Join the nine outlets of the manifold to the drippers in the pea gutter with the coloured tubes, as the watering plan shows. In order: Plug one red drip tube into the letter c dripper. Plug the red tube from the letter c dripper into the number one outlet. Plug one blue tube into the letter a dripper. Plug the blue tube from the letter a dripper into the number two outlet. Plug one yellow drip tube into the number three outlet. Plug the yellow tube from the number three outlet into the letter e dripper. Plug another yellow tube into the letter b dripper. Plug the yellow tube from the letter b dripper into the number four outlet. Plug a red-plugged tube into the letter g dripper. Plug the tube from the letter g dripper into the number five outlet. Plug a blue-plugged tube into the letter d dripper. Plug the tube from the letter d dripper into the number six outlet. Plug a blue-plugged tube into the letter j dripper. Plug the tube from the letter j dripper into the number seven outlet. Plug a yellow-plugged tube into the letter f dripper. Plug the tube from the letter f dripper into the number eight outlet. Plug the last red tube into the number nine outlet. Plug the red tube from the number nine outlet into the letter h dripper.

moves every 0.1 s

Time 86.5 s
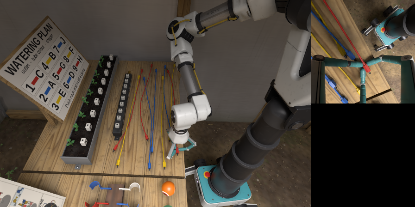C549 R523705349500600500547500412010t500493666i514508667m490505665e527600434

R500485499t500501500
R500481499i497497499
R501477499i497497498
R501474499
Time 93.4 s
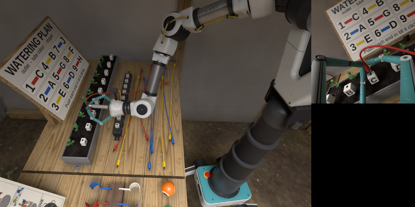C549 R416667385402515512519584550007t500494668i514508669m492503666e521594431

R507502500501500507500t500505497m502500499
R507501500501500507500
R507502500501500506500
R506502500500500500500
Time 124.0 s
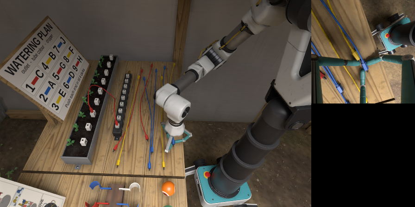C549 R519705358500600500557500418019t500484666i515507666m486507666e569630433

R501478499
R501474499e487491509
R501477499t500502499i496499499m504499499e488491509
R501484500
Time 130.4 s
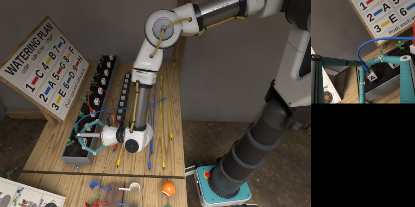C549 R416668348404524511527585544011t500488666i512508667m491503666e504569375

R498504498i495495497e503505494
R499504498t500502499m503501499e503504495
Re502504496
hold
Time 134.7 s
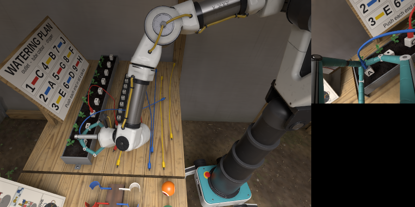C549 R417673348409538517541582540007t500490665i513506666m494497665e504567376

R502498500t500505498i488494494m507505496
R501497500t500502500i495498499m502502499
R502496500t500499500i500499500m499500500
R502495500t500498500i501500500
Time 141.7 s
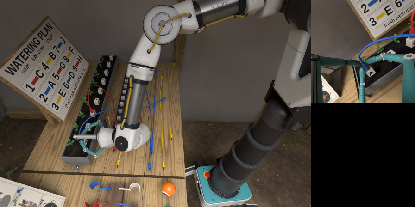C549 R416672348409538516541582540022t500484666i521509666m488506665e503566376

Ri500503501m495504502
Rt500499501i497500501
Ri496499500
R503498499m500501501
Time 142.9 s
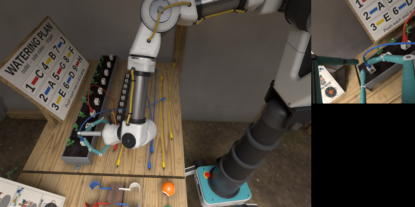C549 R422663346409538516541582540026t500481668i517510667m483510668e502557377

R509438499t500501500i499499500m502499500
R514436502501499499500e497445523
R520439507503497496500e498446534
R532456516506493491500e500451544
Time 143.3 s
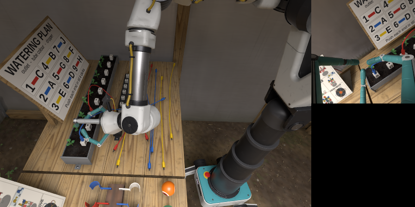C549 R425646346409538516541582540023t500482667i516509667m485509668e500540383

R543472526508490487500e502459557
R554490534510488483500e504471566
R560499539510489480500e507485579
R562504541510490479500e510493579
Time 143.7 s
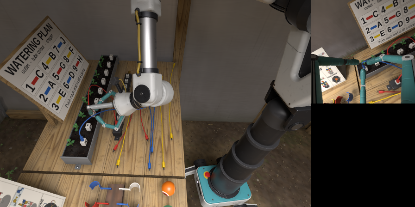C549 R441639356415552510549569553023t500482668i516509667m485509668e501528402

R562508541510492478500e513503579
R560514543509493477500e518512580
R557519544509494475500e523521581
R554523545507494475500e528522580
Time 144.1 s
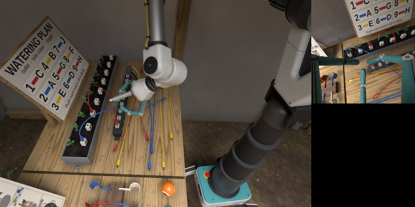C549 R461644369430571510559550563023t500482668i516509667m485509668e506531427

R552526545506493474500e532524574
R550529547504493475500e538527573
R547532549503494475500e543530571
R544535551501494476500e547532568
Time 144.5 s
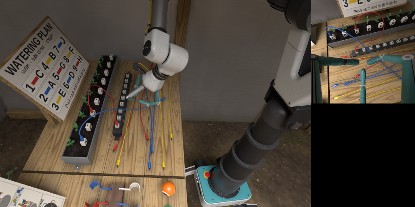C549 R478654384451587510565529570023t500482668i516509667m485509668e517539449

R541537553500494477500e551529563
R539539554498494478500e554527557
R538539555496494479500e557525552
R538540555495493481500e558521548
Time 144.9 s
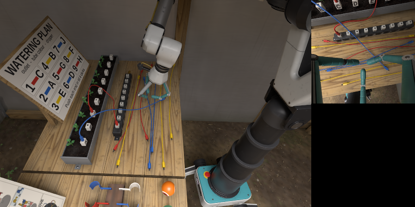C549 R492667401473596506566514574023t500482668i516509667m485509668e533548467

R538540555494493484500e559521542
R536542552494493486500e551518533
R533543548495493488500
R527544540498493490500
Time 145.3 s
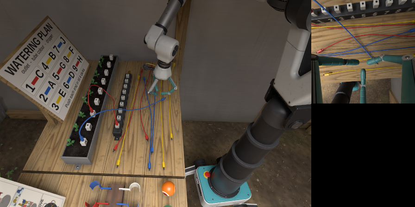C549 R503679415488599499563508578023t500482668i516509667m485509668e548554478

R521543531501494491500e509518503
R516539521502495493500
R512533515503496494500
R509522509
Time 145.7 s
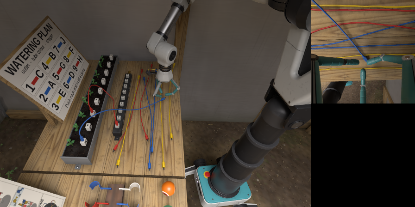C549 R510692425498600499558503581023t500482668i516509667m485509668e550559478

hold
R503504501
hold
hold
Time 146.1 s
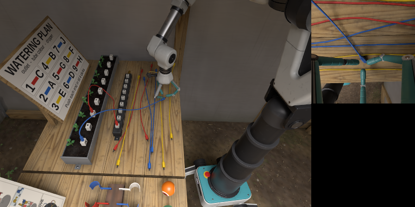C549 R511697427500600500557500582023t500482668i516509667m485509668e549560477

hold
R503506499500492500500t500497500i502502500m497501500
R506512500500485499500i503502500m497502500
R506518500500484499500
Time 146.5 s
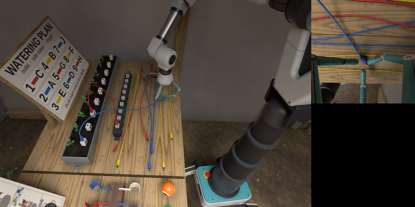C549 R512699427500600500549500587029t500479668i518510667m482510668e548561476

R504519499
R503516499
R501512499
R497506496
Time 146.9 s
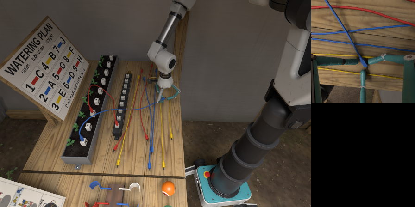C549 R513704427501600500543500590030t500479668i519511667m482511668e546564475

R493502493
R492500493
Rt500503500i498498500m502498500
R498502497t500502499i498499499m502498499
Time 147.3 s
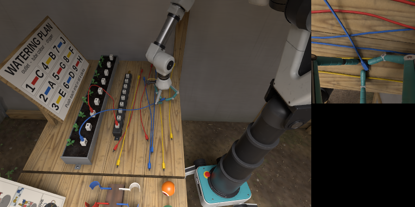C549 R510705426501600500544500590027t500480667i517511667m483510668e544565473

R500504499t500504498i496497499m504497498
Rt500504500i497498501m504498500
R501503500i497498501
Rt500502502i497498501m503498501
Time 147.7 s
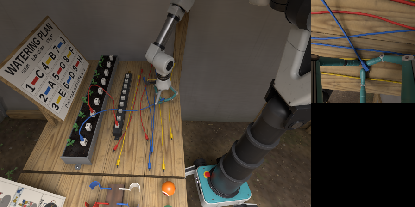C549 R510705425500600500544500590019t500485666i514509667m487508667e543565473

Rt500503502i497497501m504498501
Rt500503501i501500500m500500501
Rt500503501m499501500
Rt500500501i498498499m502499499
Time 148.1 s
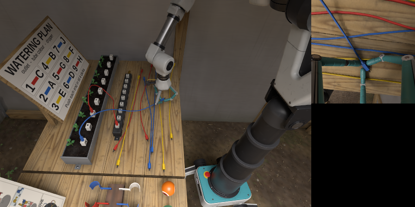C549 R510705425500600500544500590016t500488666i515509667m488507667e543565473

R503503502501500500500t500502499i495496498m505497498
Ri494496498m506497498
R503502502
R503498501
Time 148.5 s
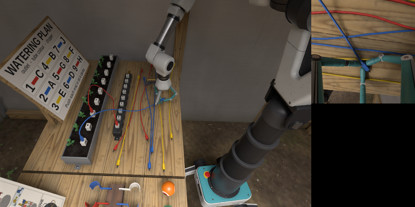C549 R510706425500600500543500590013t500488665i514508666m490505666e543565473

R503494501
R502488500m503499499
R501482499
R501476498
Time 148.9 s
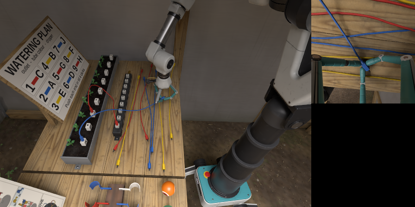C549 R510702426500600500544500590012t500488666i513508667m490505666e545564474

R501474498
R501479499
hold
R502494499
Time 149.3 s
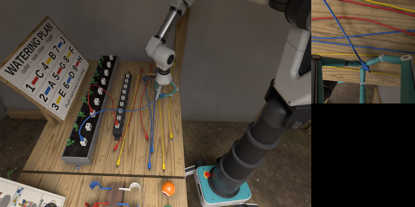C549 R510697426500600500544500590012t500488666i513508667m490504666e547561476

hold
hold
hold
Rt500503499i494496497m504499498
Rt500506497i491494495m507497496e505504502
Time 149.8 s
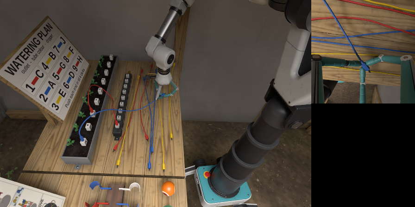C549 R510697426500600500544500590012t500489666i513508667m491504666e547561476

Ri490494495m508497496e510509504
Re516515506
Re519517507
Re519518506
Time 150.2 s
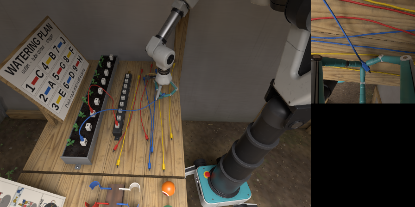C549 R510697426501600500544499590009t500490665i513508667m492503665e551564477

Ri490493494m506499498e519516506
Re518516505
Re517516504
Re517517503
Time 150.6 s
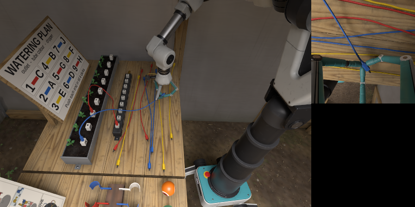C549 R510697426501600500544499590009t500490665i512508667m492503665e556570479

Re517516503
Re516515502
Re516515502
Re517516501
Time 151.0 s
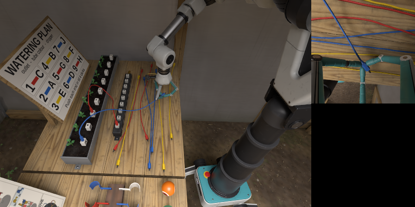C549 R510696426501600500543499590009t500490665i512508667m492503665e561575479

Re518517501
Re518518500
Re518519499
Re518519498
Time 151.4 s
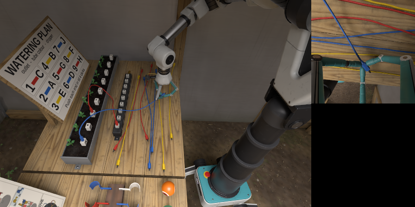C549 R510696426501600500544500590009t500490665i512508667m492503665e566580479

R501499499e519520498
Re520521497
Re521523495
Re522524494
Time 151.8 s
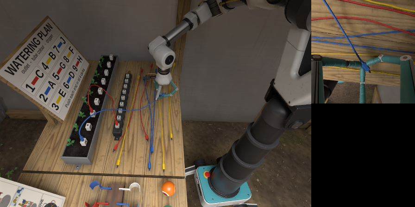C549 R510697426500600500543500590009t500490665i512508667m492503665e572587478

Re523527492
Ri490492493m506500498e524529490
R501496499499501501500e524525491
R498487497496503504500t500506498i490494495m507497497e523510499
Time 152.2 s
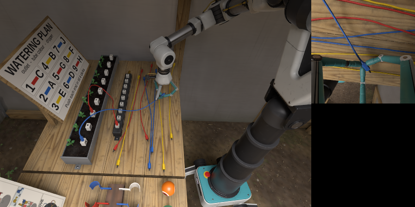C549 R510696425500600499544501590009t500490665i513507667m492503665e579596475

R494476495491506508500e522492509
R489464493486509512500
R485454490482511515500
R482444488479512519500e531456525
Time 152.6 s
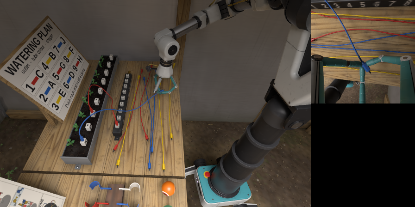C549 R505686423487598486551519584008t500491665i512509668m493502665e586591479

R480438485477513521500e537458522
R479434484476513523500e542467515
R478432483476513523500e549483507
R477430484477513524500
